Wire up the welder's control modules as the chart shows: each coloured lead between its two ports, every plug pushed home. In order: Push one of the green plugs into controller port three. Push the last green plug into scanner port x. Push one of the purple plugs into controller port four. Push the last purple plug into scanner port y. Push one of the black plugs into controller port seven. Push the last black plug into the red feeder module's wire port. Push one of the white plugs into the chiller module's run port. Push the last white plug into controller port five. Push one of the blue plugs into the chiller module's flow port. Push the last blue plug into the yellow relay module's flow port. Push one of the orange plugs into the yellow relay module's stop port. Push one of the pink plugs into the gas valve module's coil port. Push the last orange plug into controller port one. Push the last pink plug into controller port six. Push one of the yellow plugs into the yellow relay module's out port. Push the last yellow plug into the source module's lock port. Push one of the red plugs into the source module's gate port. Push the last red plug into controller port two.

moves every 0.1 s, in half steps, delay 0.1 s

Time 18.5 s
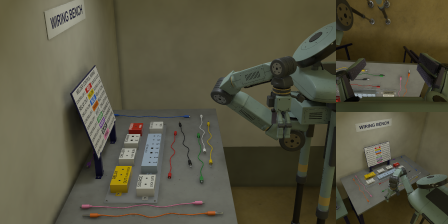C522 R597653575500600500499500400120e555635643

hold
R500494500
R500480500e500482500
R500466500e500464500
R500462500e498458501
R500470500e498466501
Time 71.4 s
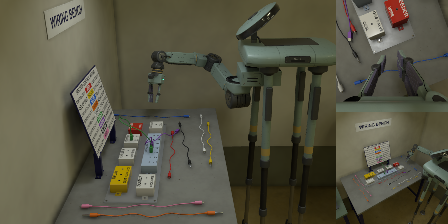C522 R475686760484593467410500543028e565650816

B487526501
B485530500
B483534500
B482536501
B481539501
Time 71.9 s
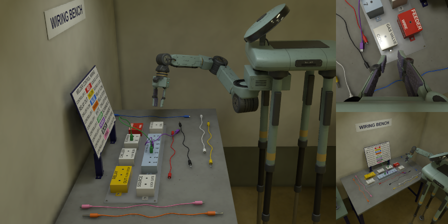C522 R482686742485593467410500543028e572650798

B480541501
B480541501
B479541500
B479542500
B480541501
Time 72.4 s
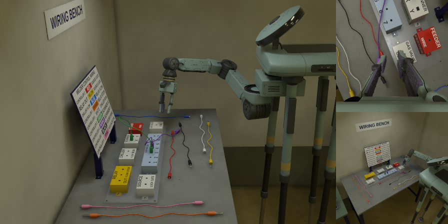C522 R491686721485593467410500543028e580650779

B481539501
B481537501
B483535501
B485531500
B487527500
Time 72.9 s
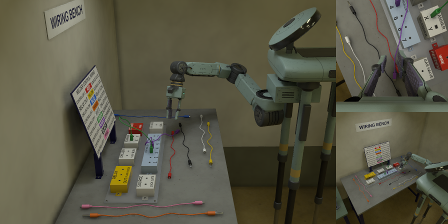C522 R500686699485593467409500542028e589650757

B488523500
B490519501
B493514500
B496509500
hold
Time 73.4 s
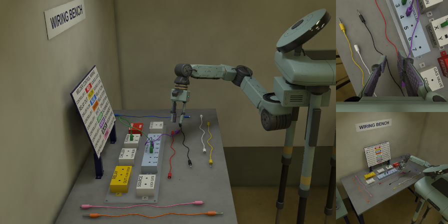C522 R505686687485593467409500542028e595650744

hold
hold
hold
hold
R501506525
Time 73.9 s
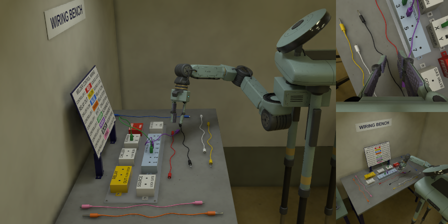C522 R505686687485593467409500542028e595650744

R503514555
R506520583
R508524598
R507528608
R508532612501502498500
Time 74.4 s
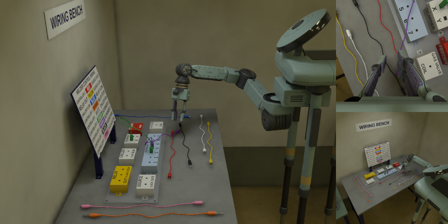C522 R507692710485593467409500542028e602657748

R508538598
R504546580
R502550544
R500544515
R500526500
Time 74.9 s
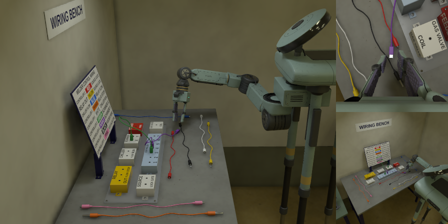C522 R508703727485593467410501543028e605664750

R501508498
hold
hold
hold
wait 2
R495516482499504502500
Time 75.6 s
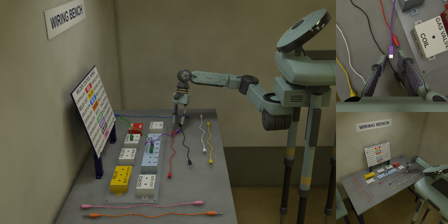C522 R508705727485593467410501543028e606665750

R488532468501506502500
R491540474
R496538486500502500472
R497522495
hold
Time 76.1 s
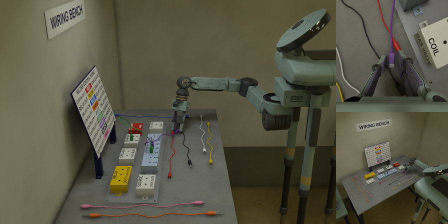C522 R506713722483593468411500546022e605669750

hold
hold
hold
hold
hold
